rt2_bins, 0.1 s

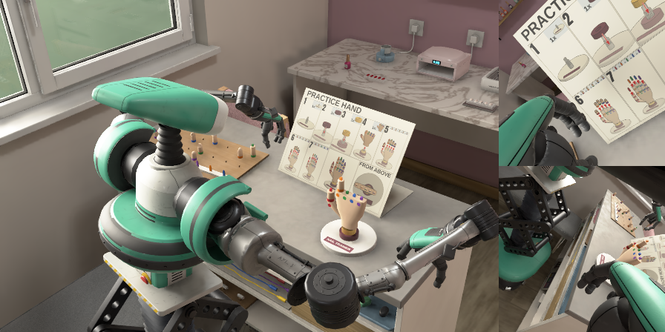R 330 -529 175, 1 0 -100, -6 100 0, 65, tips 15 7 124, 24 87 126, 7 87 125, -10 41 66, -21 39 60. L 559 197 135, 1 1 -100, -100 -9 -1, 33, tips 15 -23 124, 24 -71 125, 7 -71 125, -10 -40 66, -21 -39 60. Base. Camera -523 -998 1037, 54 66 -52, 75 -65 -5

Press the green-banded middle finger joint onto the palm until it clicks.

0 128 128 128 128 128 128 80 128 128 128 128 128 128 128 128 128 128 128 128 128 128 128 132 146 122 128 128 126 167 128 128 128 128 128 128 128 128 128 128 128 128 128 128 128 128 128 128
